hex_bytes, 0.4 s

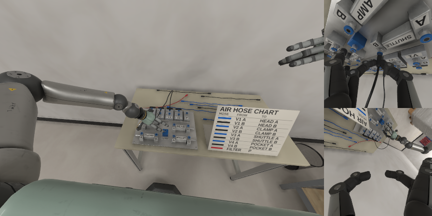R 436 194 388, -74 62 27, -62 -46 -64, 30, tips 0 -25 129, 23 101 131, 0 23 131, -23 103 129. L -33 609 407, 50 82 28, -63 12 77, 3, tips 0 12 144, 23 -78 145, 0 -9 145, -23 -78 145. Base. Head 6 49. Camera 1555, 0 76 65, 100 0 0

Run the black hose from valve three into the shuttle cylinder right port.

800800800800800800C3A80080080080080080080080080080080080083080B84D800800800FFF8007817A48008008008008AA764800800800800800800800800
